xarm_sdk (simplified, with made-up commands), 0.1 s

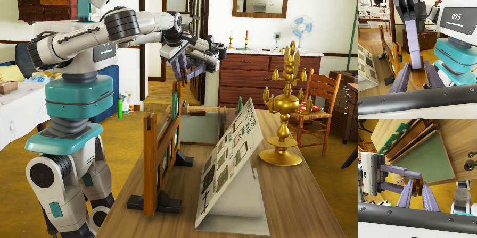R 405 132 286, 4 58 -81, -46 -71 -53, 25. L 408 141 283, -45 -85 -28, -89 39 24, 41. Base. Camera 725 -1309 546, -21 93 -29, 97 23 3
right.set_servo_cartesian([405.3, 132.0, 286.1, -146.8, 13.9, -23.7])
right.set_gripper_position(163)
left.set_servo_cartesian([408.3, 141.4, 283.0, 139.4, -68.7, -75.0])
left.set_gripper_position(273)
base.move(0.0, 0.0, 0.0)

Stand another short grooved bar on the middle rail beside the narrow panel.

right.set_servo_cartesian([405.1, 132.0, 286.3, -146.9, 13.9, -23.6])
right.set_gripper_position(8)
left.set_servo_cartesian([408.5, 141.6, 283.1, 139.3, -68.6, -74.9])
left.set_gripper_position(343)
base.move(-0.1, 0.0, 0.0)
